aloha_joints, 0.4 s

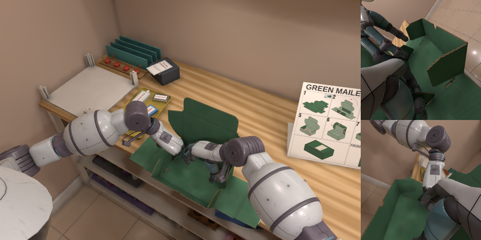R joints 93 45 -75 105 92 -51 -26, 674 -21 897, 0 13 -99, 20 97 13, 84, tips 21 6 154, 30 112 155, 6 109 154. L joints 66 41 -43 106 66 -66 -53, 727 124 837, 40 6 -92, -3 100 6, 0, tips 25 -46 132, 28 -65 135, 9 -56 78. Torso joints 437. Base. Camera 156 -316 1770, 56 40 -72, 55 -84 -4
[1.146, 0.712, -0.750, 1.846, 1.149, -1.158, -0.927, 0.00, 0.025, -0.046, 0.132, 0.028, -0.065, 0.135, 0.009, -0.056, 0.078, 1.624, 0.778, -1.309, 1.835, 1.611, -0.899, -0.462, 0.71, 0.021, 0.006, 0.154, 0.030, 0.112, 0.155, 0.006, 0.109, 0.154, 0.437, 0.000, 0.000, 0.000]

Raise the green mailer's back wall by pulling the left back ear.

[1.145, 0.709, -0.754, 1.832, 1.150, -1.159, -0.932, 0.00, 0.026, -0.058, 0.126, 0.031, -0.052, 0.128, 0.009, -0.056, 0.079, 1.578, 0.834, -1.243, 1.849, 1.729, -0.843, -0.413, 0.62, 0.021, 0.011, 0.154, 0.030, 0.106, 0.155, 0.006, 0.105, 0.154, 0.436, 0.000, 0.000, 0.000]
